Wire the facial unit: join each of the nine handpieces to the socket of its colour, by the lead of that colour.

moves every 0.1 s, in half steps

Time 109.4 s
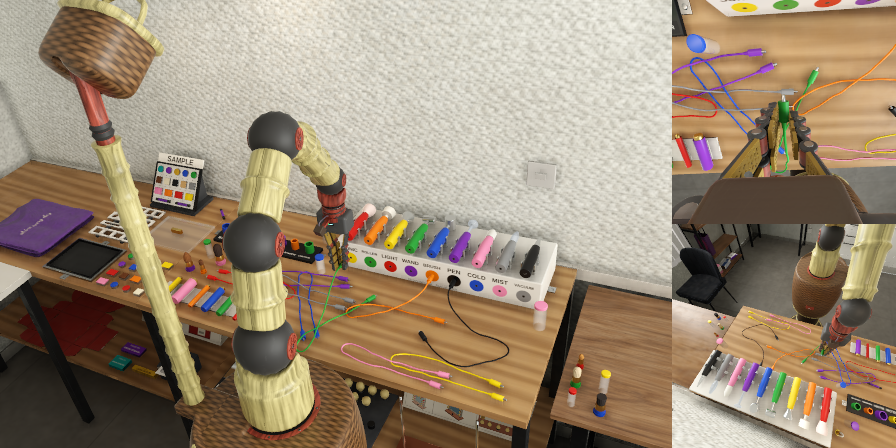C535 R473793624500600500588500452012e450651548

R560588580
R555582576
R545570566
R536558555
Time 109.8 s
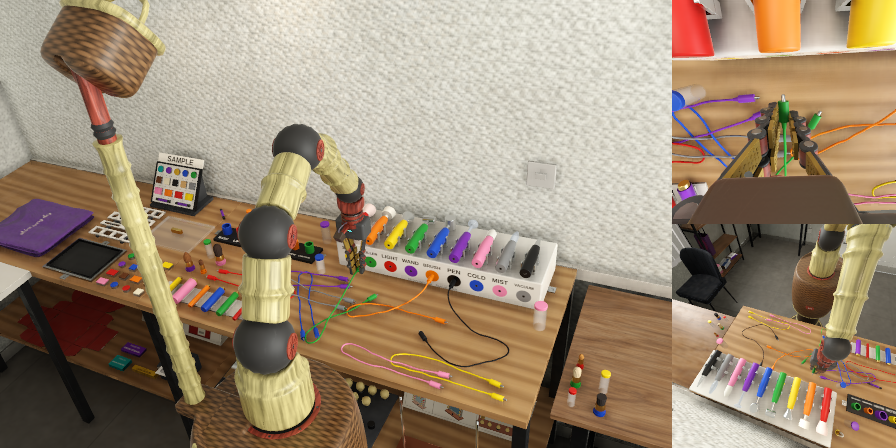C535 R484810640500600500588500452012e459668565

R526540541
R518524530
R510508515
R503500503
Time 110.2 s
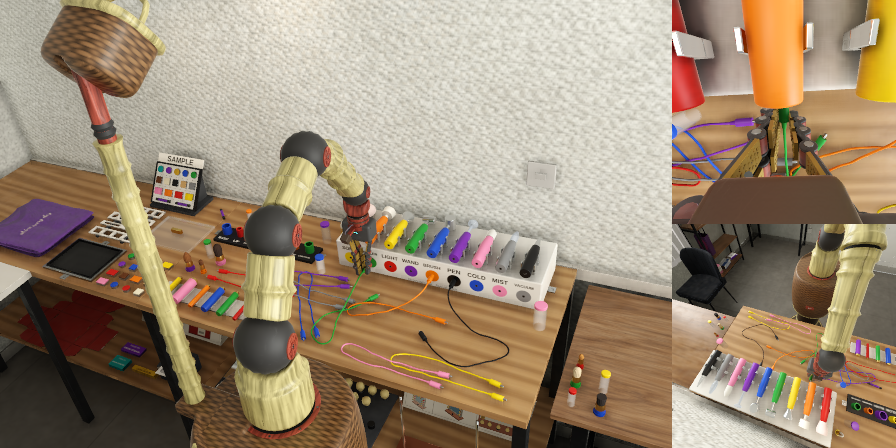C535 R487816646501600501588500452012e461675571

hold
hold
hold
hold
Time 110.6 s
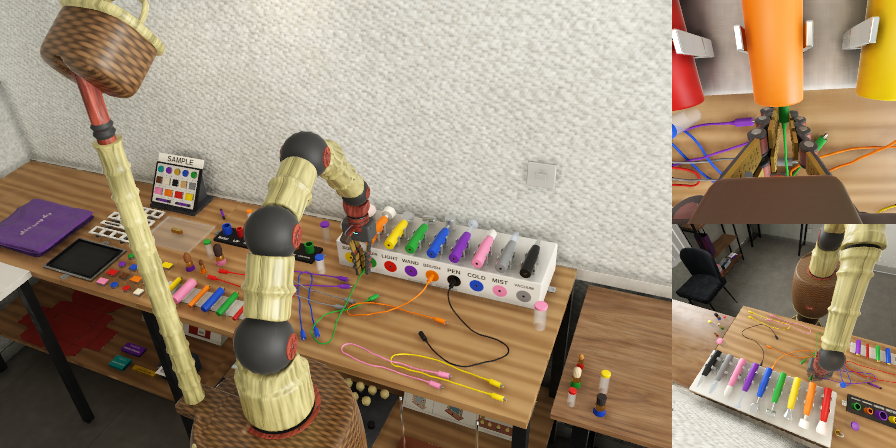C535 R487816645501600502588500452012e461675571

R501496504
R503496507
R504496509
R505496507
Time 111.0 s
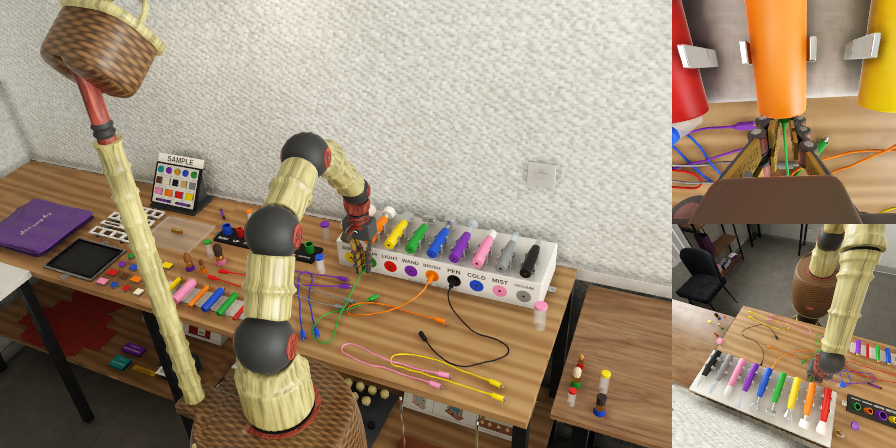C535 R488816647501600502588500452012e462676572

R505494507
R507494506502498499500
R505496507
R505496507502500499500
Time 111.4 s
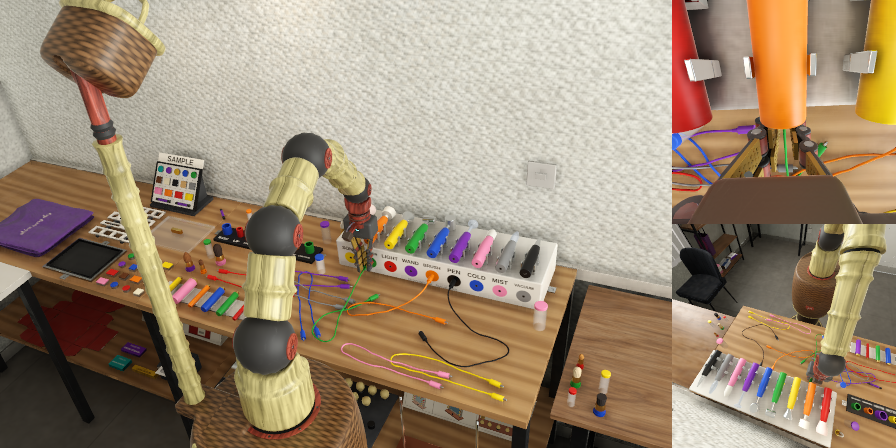C535 R488815649501600502588500453012e462677572

R505494509
R509492512504500499500
R510492515
R511490517506500498500
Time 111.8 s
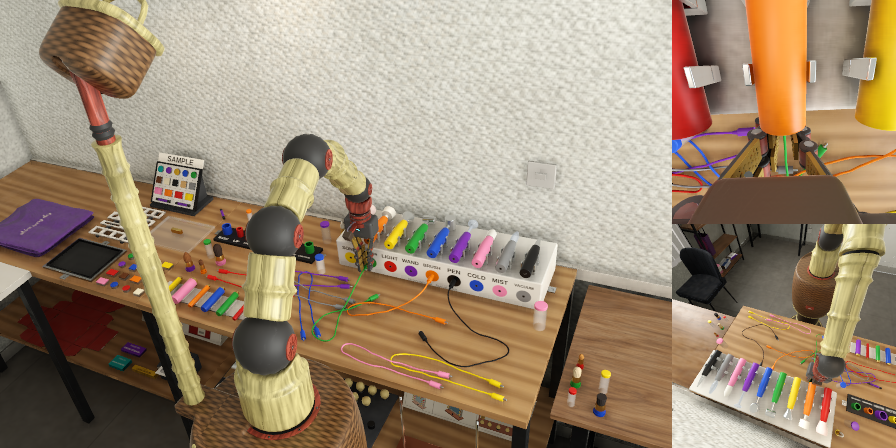C535 R489816650501600502588500453012e462678573

R510488520
R513488523507500497500
R514488525
hold
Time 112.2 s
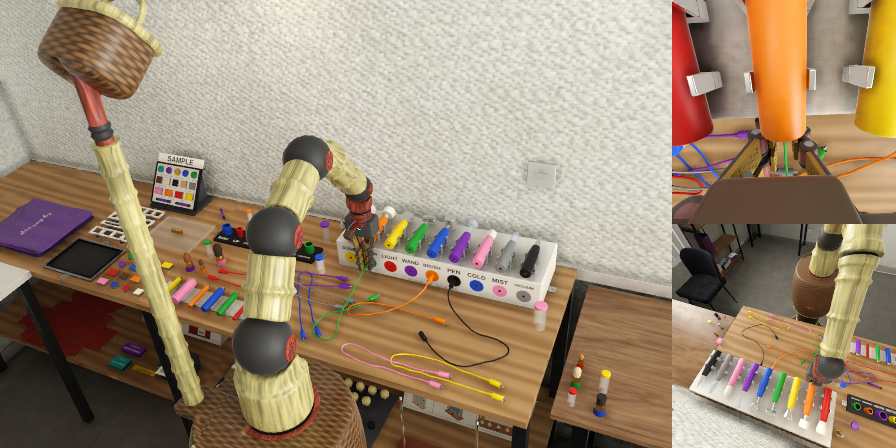C535 R489816651501600502588500453012e463679574

hold
hold
hold
R504490505504500499500
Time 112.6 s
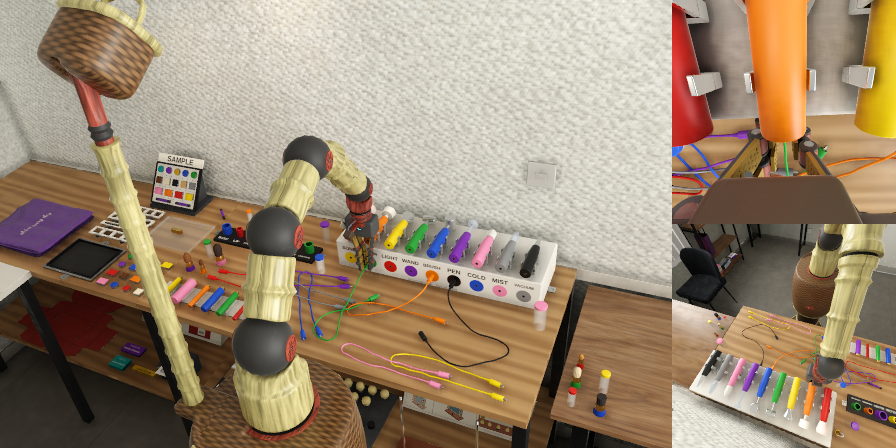C535 R489816651501600502588500453012e463679574

R498494494502500499500
R496494491
R496494491500500500500
hold
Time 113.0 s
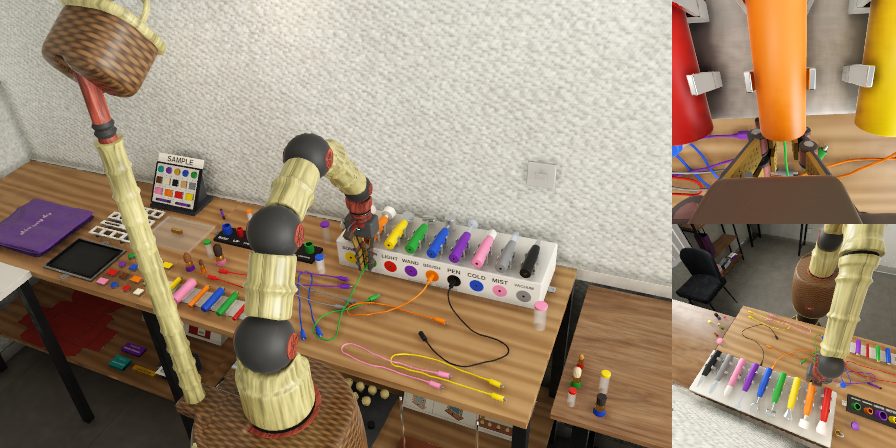C535 R489816651501600502588500453012e462678573

hold
R500494496500500500500
hold
hold
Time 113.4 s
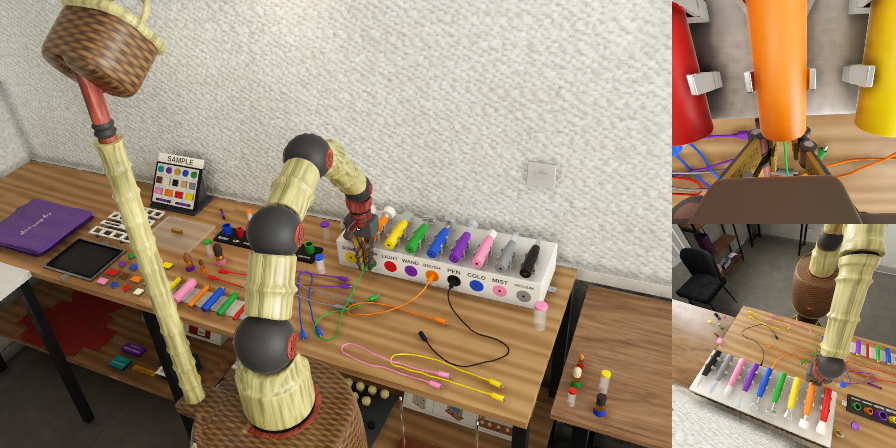C535 R489816651501600502588500453012e462678573

hold
R498494494500500500510
hold
hold
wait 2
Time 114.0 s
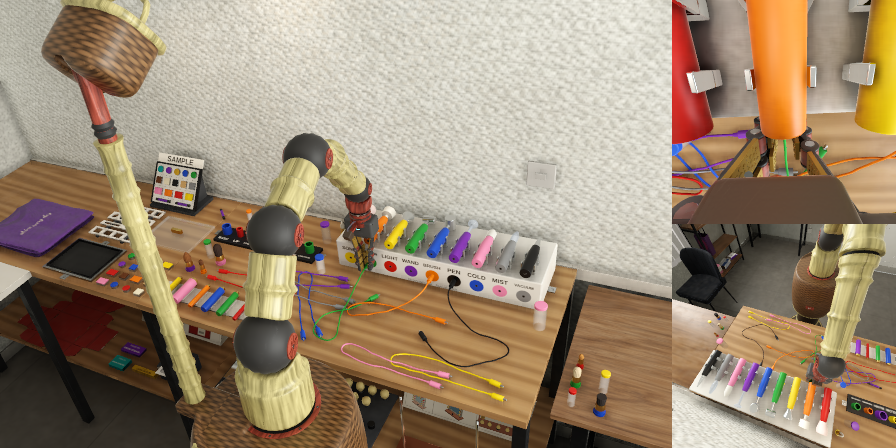C535 R489816650501600502588500453017e462677573

hold
hold
R499482492
R499460481
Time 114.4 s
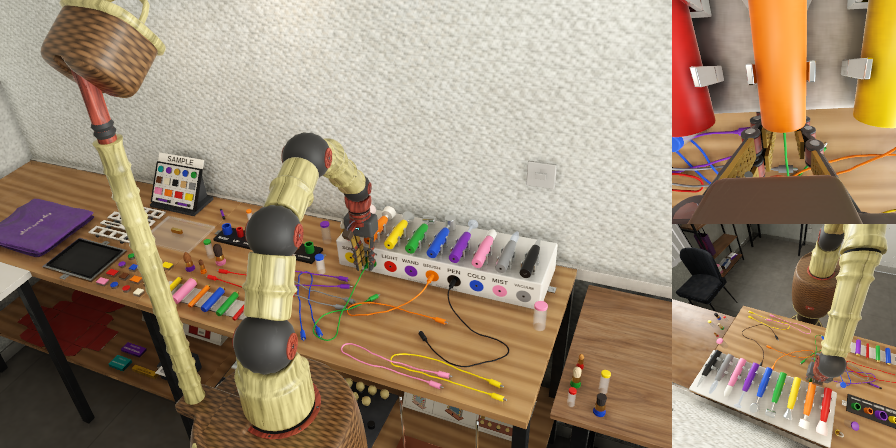C535 R489814649501600502588500453022e462677572

R514446454500508500500
R539448423499520503500
R563460407499542503500
R574470408499562503500
